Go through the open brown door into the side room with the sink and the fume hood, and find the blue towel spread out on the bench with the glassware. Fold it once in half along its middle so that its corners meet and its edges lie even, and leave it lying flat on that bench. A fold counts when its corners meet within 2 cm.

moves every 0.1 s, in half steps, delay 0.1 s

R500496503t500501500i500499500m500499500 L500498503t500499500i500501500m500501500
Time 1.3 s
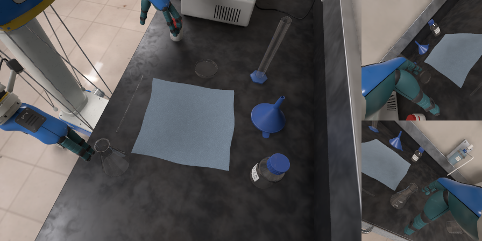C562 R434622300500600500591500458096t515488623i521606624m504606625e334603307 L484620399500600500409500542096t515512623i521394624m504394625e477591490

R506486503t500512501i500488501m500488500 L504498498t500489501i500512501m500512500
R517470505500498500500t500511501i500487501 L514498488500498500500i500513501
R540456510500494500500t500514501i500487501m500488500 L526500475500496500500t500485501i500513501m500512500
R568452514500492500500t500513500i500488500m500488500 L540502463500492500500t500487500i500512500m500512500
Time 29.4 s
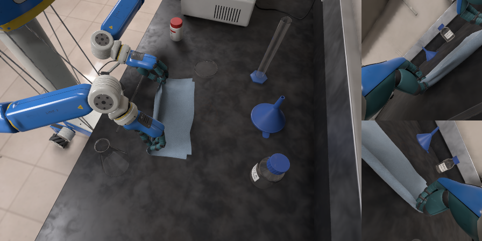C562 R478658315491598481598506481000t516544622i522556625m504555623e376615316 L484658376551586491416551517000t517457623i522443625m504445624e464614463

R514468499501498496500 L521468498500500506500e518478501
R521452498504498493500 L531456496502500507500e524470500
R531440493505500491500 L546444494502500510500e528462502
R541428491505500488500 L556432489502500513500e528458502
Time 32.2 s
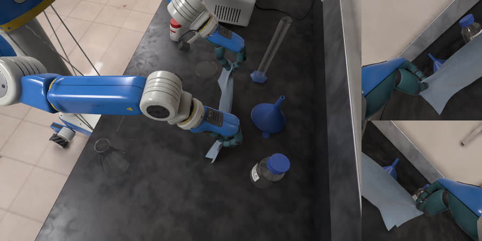C562 R526630305520598496596479481000t515544622i522555625m504555623e412595326 L538630365520598496404521518000t517457623i522443625m504446624e476587451

R454534512496500507500 L454534512500500506500
R435522514495502509500 L436522517500500508500
R421510517495502512500 L422512520502500510500e501516528
R414506519493502513500e439526468 L414506519502500513500
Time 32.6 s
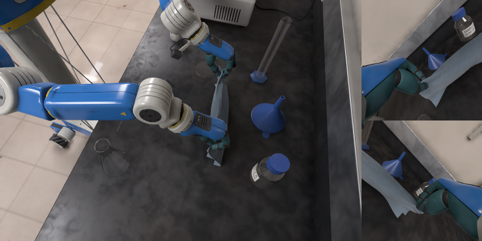C562 R519637306516598494597483481000t515545622i522556625m504555623e405601324 L531637366517598497403517519000t517457623i522443625m504446624e475592454

R417506519493500513500 L416506517502500513500
R421512517493500513500 L421512517502500513500
R427522517496500513500 L427522514503500511500
R430532517496500513500 L431534515503500511500
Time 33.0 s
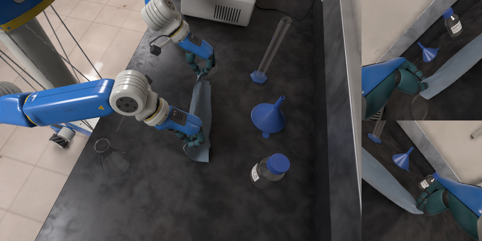C562 R504639309509599490598489481000t515545622i522556625m504555623e393607318 L516639369510599498402510519000t517457623i522443625m504446624e475595459

R434544515495500512500 L435544514502500510500
R440552515495500509500 L441552514502500507500
R447556513495500509500 L445556512502500507500
R454556512497500509500 L451556512502500507500e487526505
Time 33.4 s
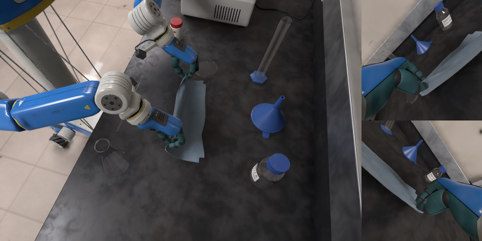C562 R491647312502599486598496481000t515545622i522556625m504555623e384611316 L503647372504600499402504519000t517457623i522443625m504446624e473601462

R462546509499500507500 L461546510
R472536507499500504500 L473534508502500504500
R483518506 L475520507498500493500
R492506503499500501500 L472506507495500479500
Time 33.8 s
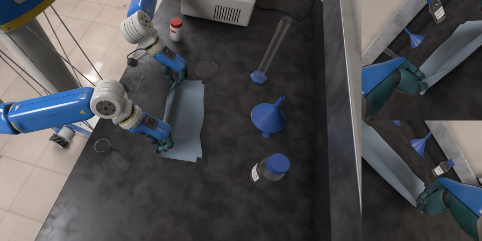C562 R483657313498599485598500481000t515545622i522556625m504555623e378615317 L496657373501600500402501519000t517457623i522443625m504446624e470605463

L465498508495500468500
L461496510493500463500
L462498509493500463500
L469500507493500466500
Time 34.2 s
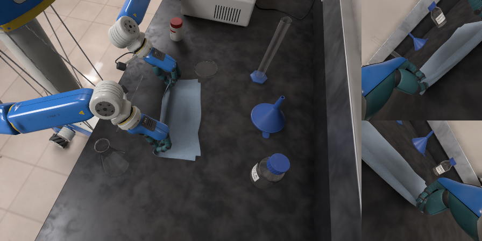C562 R483658313497599485598500481000t515545622i522556625m504555623e377616317 L491658374518598497403518519000t517457623i522443625m504446624e468609464

R500496503 L482500505495500476500
L492498503
hold
hold
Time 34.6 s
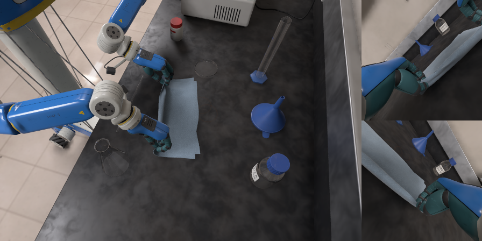C562 R483658313497599485598500481000t515545622i522556625m504555623e377616317 L487658375533594494408534518000t517457623i522443625m504446624e467611464

Rt502511496 Lt500487495m501503499
Rt501501499i499497498m500503500 Lt499496498i499504498m500498500
Rt500487502i499507500m500510502 Lt498510501i499494500m500490501
Rt500480503i500513501m500513502 Lt498518502i499488500m500486501
Rt501479503i500514501 Lt499520502i500487501m500487501
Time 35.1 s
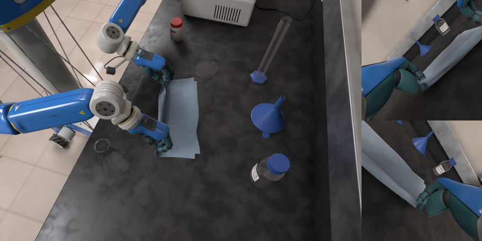C562 R483658313497599485598500481005t515540623i521559624m504561624e377616317 L487658375533594494408534518005t516461623i521441625m504440625e467611464

Rt500488501i500508500 Lt500512501i500492501m500493501
Lt500504500m500498500
hold
hold
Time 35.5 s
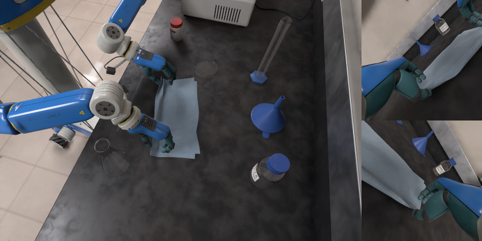C562 R483658313497599485598500481030t515524624i521569625m504569626e377616317 L487658375533594494408534518030t515476624i521430626m504431625e467611464

hold
R497494503t500492500i500508501m500508500 L500494503t500507500i500493500m500492500
R497482503t500490500i500510501m500510500 L500482503500500503500t500510500i500490500m500490500
R499468501501500499500 L500466503502500507500e513482501
R501448501504500498500t500496500 L501446501503500514500e520472499
R501434501 L504430504504500520500e523466499
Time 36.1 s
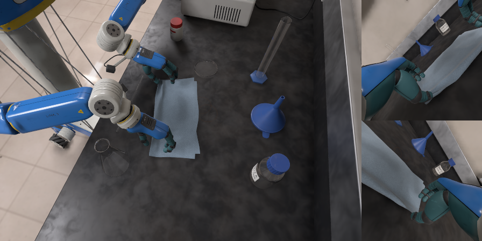C562 R482656313497599485598500481047t515516624i521578626m504578626e377615316 L487655375532595494407532518047t515484624i521422626m504422625e467610464

R503416503506500500500 L512412505505500524500e526460502
R507406504507500498500 L519400509505500527500e527454503
R517398505507500498500 L533398514505500530500e528450505
R523408508507500498500 L543410521505500530500e527452509
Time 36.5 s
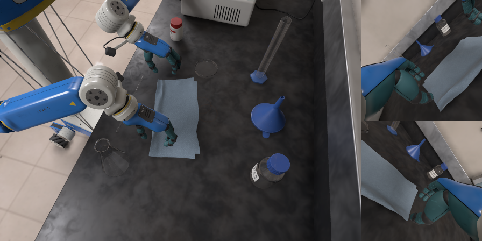C562 R483642313498599489598500481050t515514624i521579626m504579626e379610314 L489641375518598497403518519050t515486624i521421626m504421625e472603464

R530426509506500500500 L548430522505500524500
R527450509506500500500 L539454520503500517500
R517472505 L522476512
R504486504 L507490507500500503500
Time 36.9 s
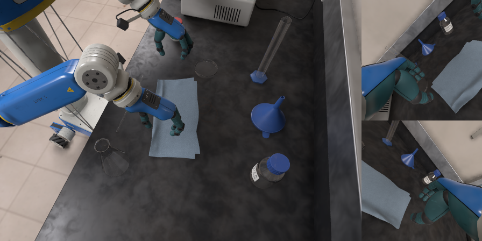C562 R488628315499600493598500481050t515514624i521579626m504579626e387605313 L496627378501600500402501519050t515486624i521420626m504421625e476595466

hold
hold
R516510501500500503500 L511512497500498503500
R537524501503498506500 L525530491500494506500
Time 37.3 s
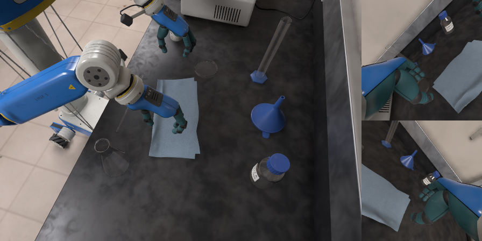C562 R489627315499600493598500481050t515514624i521579626m504579626e387604313 L497626379500600500402500519050t515486624i521420626m504421625e477595466

R562548503505494510500 L542556484500492511500
R575566504506492511500 L549574483502490513500
R572586504506492514500 L543590486501488514500
R560592503508492512500 L532594489501488514500
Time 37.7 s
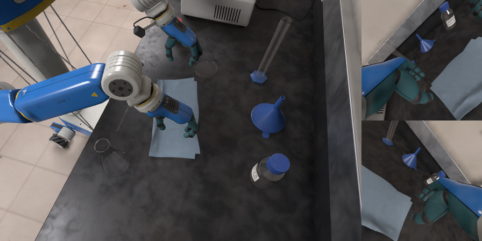C562 R499635315493600496599506484050t515514624i521579626m504579626e397603317 L503635376494600501401494515050t515486624i521420626m504421625e475597463

R537590504506492511500 L518588495500490511500
R519578504506492508500 L510572498502492510500e485518478
R506562503505494507500 L503556500500492508500e488512483
R500542500 L499538501
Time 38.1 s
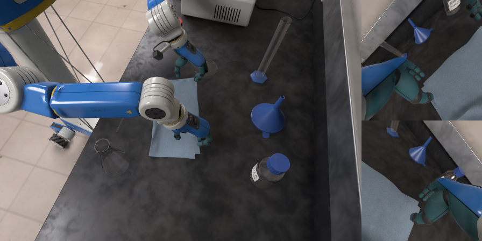C562 R507652315485599500598515490050t515514624i521579626m504579626e408601326 L508652374485599502401485508050t515486624i521420626m504421625e471602458

R499522501500498503500 L497520503
L497508503
R499498504500500500500
L499496501
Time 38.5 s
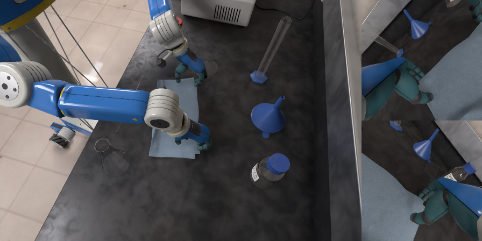C562 R507658315482598501598518492050t515514624i521579626m504579626e411601329 L508658374483599501402483506050t515486624i521420626m504421625e470603458

hold
R497496500
hold
R496496499 L499496501
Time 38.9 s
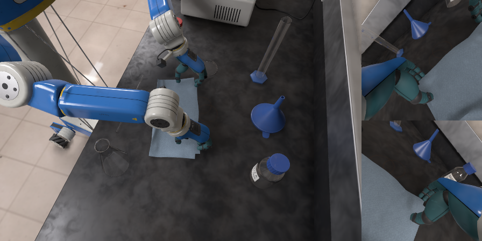C562 R508658315483598502598517492050t515514624i521579626m504579626e411601329 L508658374483599501402483506050t515486624i521420626m504421625e470603457

hold
hold
hold
R500504503 L501506501
R501512501 L501514501
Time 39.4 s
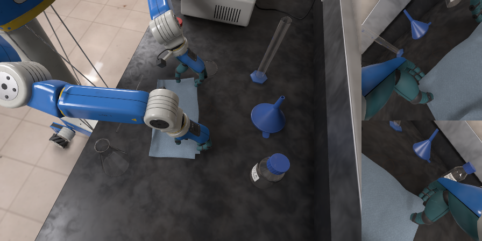C562 R507658315483598502598517492050t515514624i521579626m504579626e410601329 L508658374483599501402483506050t515486624i521420626m504421625e470603457

R501516501 L501518501
R500514500 L500512503
L500506503
L499502504
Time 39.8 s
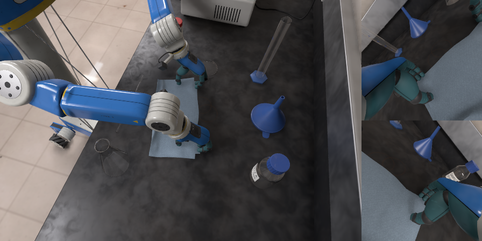C562 R508661315483598502598517492049t515514624i521579626m504579625e411601330 L509661374483599501402483506050t515486624i521421626m504421625e470604457

R497502497 L499502507
R497502494i500500499m500501500 L500502508
R497502492 L499502510
R497500492i500501499 L499502510i500500499
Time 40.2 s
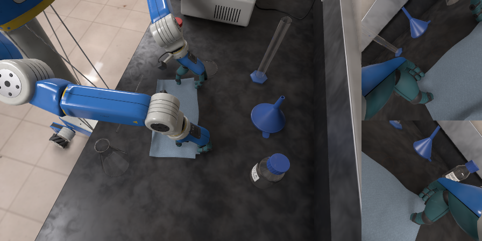C562 R508661314483599502598517492049t515514624i521579626m504579625e412601330 L509661375483599501402483506050t515486624i521421626m504421625e470605457

R498500493i500501500m500502500 L499500510
R497500494 L499500510
hold
hold
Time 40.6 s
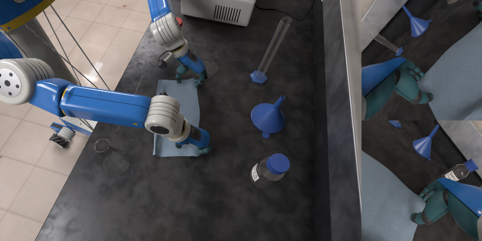C562 R508661313483599501598517492049t515514624i521579625m504578625e412600330 L509661376483599501402483506050t515486624i521421625m504421625e470605459

Rm500502501
Ri500500501 Li499499501m500499500
hold
R497494500 L500494500
R500482500500502500500m500502501 L501484501500500500500
R500464500500504497500 L503466500500502497500
R500442500498504493500m499500500 L501448501500504494500
